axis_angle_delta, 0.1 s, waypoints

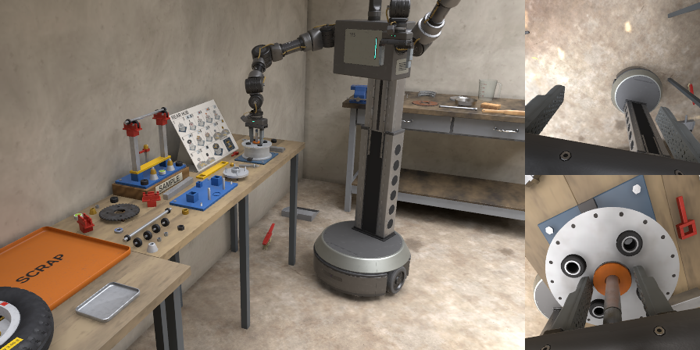R 537 -334 92, -1 0 -100, 21 -98 0, 50. L 449 374 541, 0 0 -100, 0 -100 0, 110. Base. Camera 2147 1389 785, -65 -68 -35, -72 69 0

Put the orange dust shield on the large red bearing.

right position: 0.0 0.0 0.2; rotation: -0.01 -1.00 -0.04 0.7; gripper: 5.1
left position: 0.1 0.0 0.0
base: 0.0 0.0 0.0
